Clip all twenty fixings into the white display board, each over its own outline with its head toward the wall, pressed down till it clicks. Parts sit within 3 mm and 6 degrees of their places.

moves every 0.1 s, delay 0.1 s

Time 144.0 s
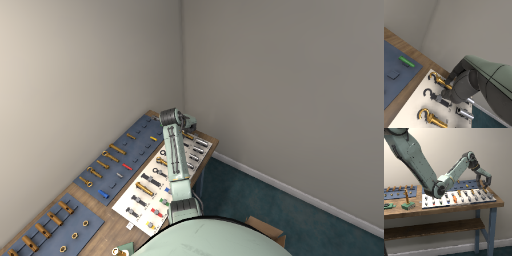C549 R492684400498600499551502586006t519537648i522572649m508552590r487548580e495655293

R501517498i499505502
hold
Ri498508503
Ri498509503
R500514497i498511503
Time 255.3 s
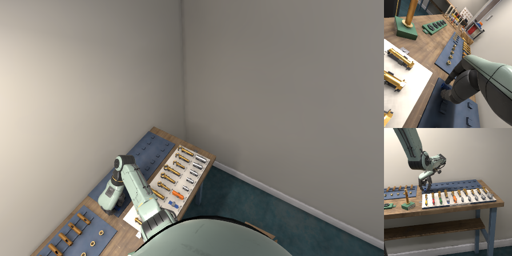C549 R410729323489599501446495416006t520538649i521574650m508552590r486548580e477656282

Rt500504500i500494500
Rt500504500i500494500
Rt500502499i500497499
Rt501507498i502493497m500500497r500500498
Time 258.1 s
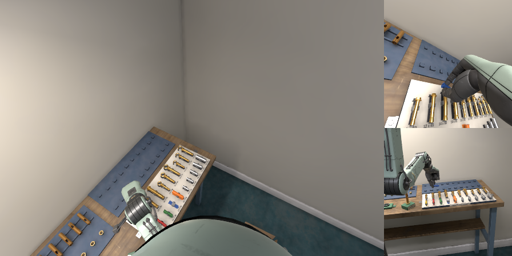C549 R440714325505599509451495587001t519542648i522569650m508554576r486552567e513666233

R523500503500532499500
R526500503500534499500
R529501504500534499500
R533503504500533499500
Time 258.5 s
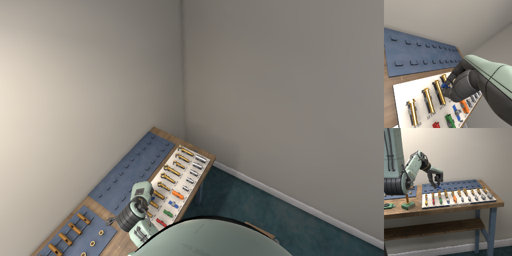C549 R451713326508599506498495600001t519542648i522569650m508554576r486552567e513667235

R537505504499533499500
R541510505499530498500
R542515505499526498500
R533518503499517499500
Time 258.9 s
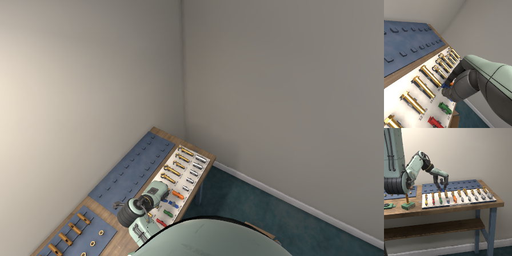C549 R467716328510600501544495590001t519542648i522569650m508554576r486552567e511667235

R519517501500508499500
R509512500500503498500
R503505500
hold
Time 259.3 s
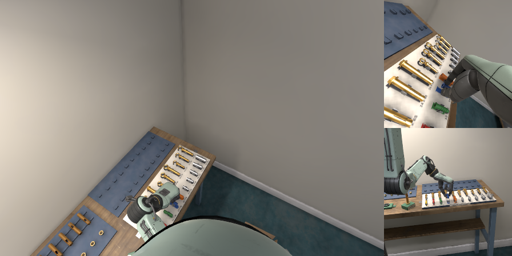C549 R475722329511599499554495584001t519542648i522569650m508554576r486552567e511667235

R499501500
hold
R500500500
hold
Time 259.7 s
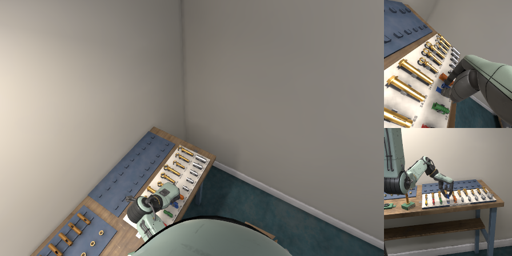C549 R475722329511599499554495584001t519542648i522569650m508554576r486552567e511667235

R500505500500502500500
R499511501500503500500
R499512501500503500500
R500510500
R501506499
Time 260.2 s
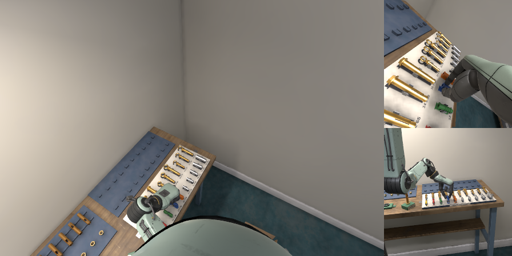C549 R475727329511599499557495582001t519542648i522569650m508554576r486552567e510667236

R502503499t502510497i502490497
Rt501504499i501496499
Rt500499500i499500500
Ri499500500
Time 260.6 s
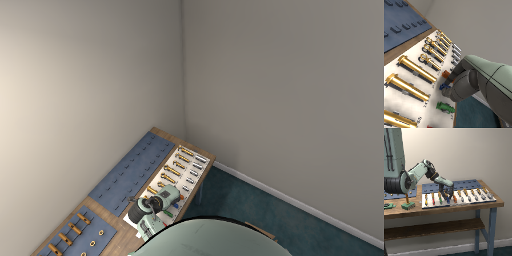C549 R475728329511599499557495582002t520541648i522569650m508554576r486552567e510667236

Ri500501500
Rt500499500
Rt500498500i500502500
Rt500496500i499504499
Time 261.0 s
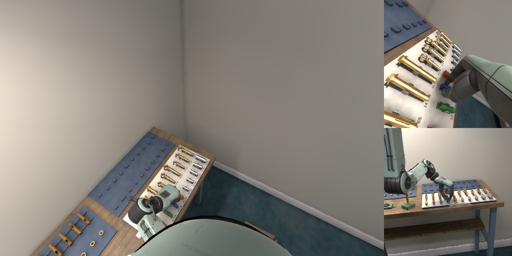C549 R475728329511599499557495582004t519539648i522571650m508555576r486552567e510667236

Rt500497500m500500501r500500501
Rt500499500i499503500m500501504r500498505
Rm500498508r500499506
Ri500501500m499498509r500499506
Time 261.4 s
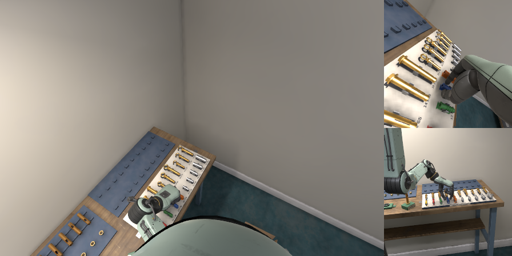C549 R475728329511599499557495582009t519536648i521575650m509555578r486551570e510667236

Rm499499507r500499506
Rm500501504r500498505
Rm500500503r500498504
Rm500500502r500499503
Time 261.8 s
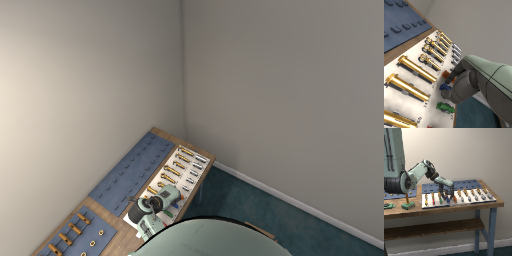C549 R475728329511599499557495582009t519537648i521576650m508553587r486549578e510667236

R499491500496499498500m500500502
R499481499492497494500m500500502
R499483493488496491500
R499493484485495488500
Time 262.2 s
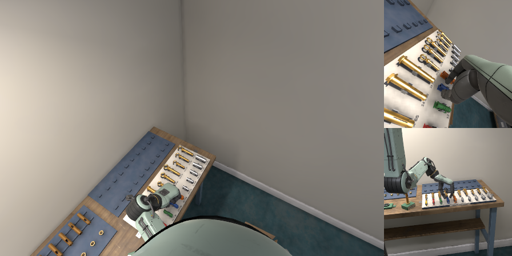C549 R475723328517598492555498584009t519537648i521576650m508553590r486548580e507667239

R500500486488496491500
R501504494
R501508498
R502511499
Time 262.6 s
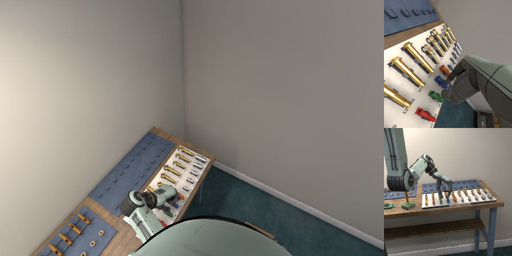C549 R476723323527594480551504586008t519537648i521576650m508553590r486548580e505667242

R503512499
R503516498
R502516497498500500500i499503502
R501516497i499505502
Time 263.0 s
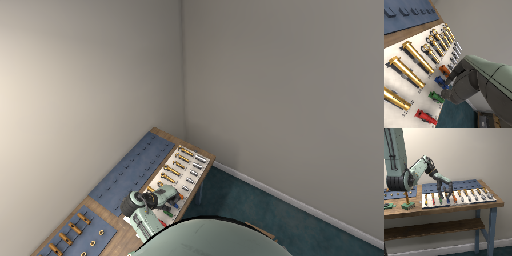C549 R476724324527594482551502586007t519537648i521572648m508553590r486548580e505667243

Ri499506503
hold
R501515497i499508503
R502506497
R502493496t500498500i498511503
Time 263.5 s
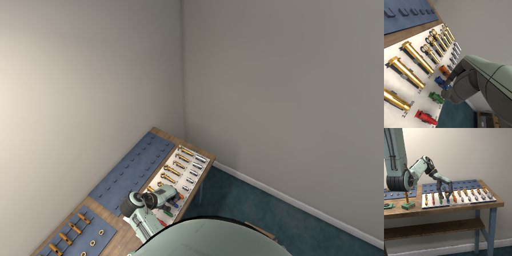C549 R476724324528594482551501586007t519537648i521573649m508553590r486548580e505668243

R502480488502499501500t500495500i498514502
R501470478508497501500t500492500i499508499
R501472470511495501500t500490500i499506498
R500477468513495501500t500489500i500506498
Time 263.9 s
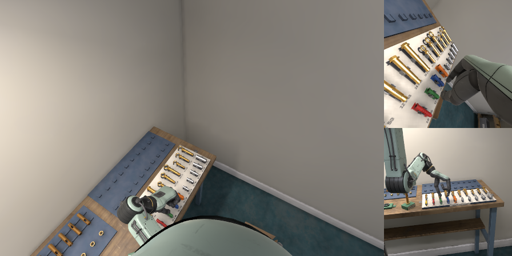C549 R476714317527596489548496588020t519531648i520586651m508553590r486548580e514666234

R499480469513495501500
R499482472512495501500i500502500
R499484475510495502500
R499486476510495502500
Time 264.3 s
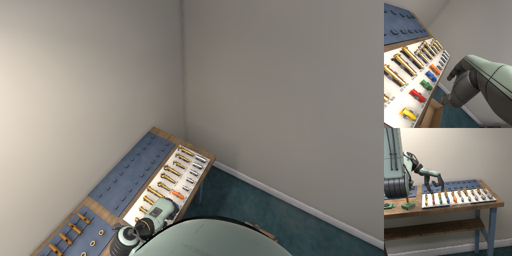C549 R476706304526596510541479589031t519522648i520591650m508553590r486548580e530663230

R500487476510496502500
R500488478508496502500
R499490482507496501500
R500495490
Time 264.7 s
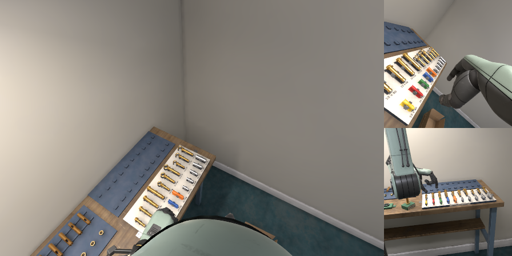C549 R475700295522594526536468588031t519521648i519591650m508553590r486548580e541660237

hold
R499500500500500501500
hold
hold
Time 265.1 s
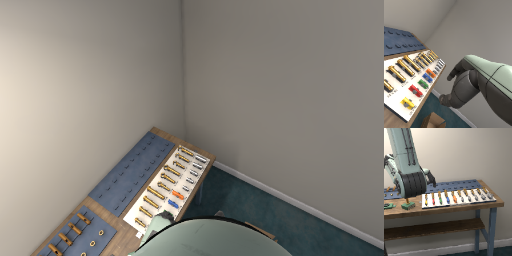C549 R475699294521594528535466587031t519521648i519591650m508553590r486548580e541660238

hold
hold
hold
hold
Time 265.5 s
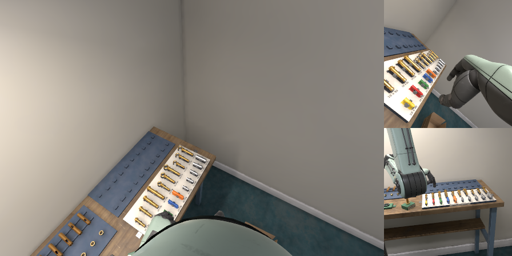C549 R475699294521594528535466587031t519521648i519591650m508553590r486548580e541660238

hold
hold
hold
hold
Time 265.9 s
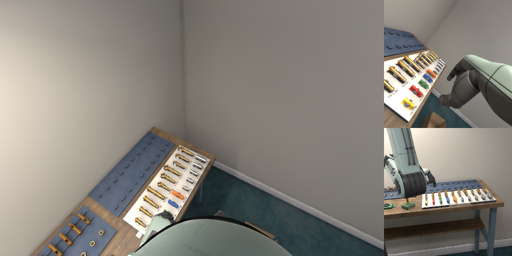C549 R475699294521594528535466587031t519521648i519591650m508553590r486548580e541660238

hold
hold
hold
hold
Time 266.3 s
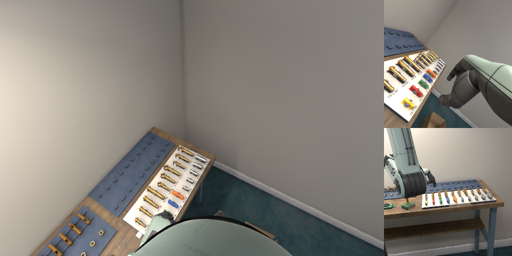C549 R475699294521594528535466587031t519521648i519591650m508553590r486548580e541660238

done
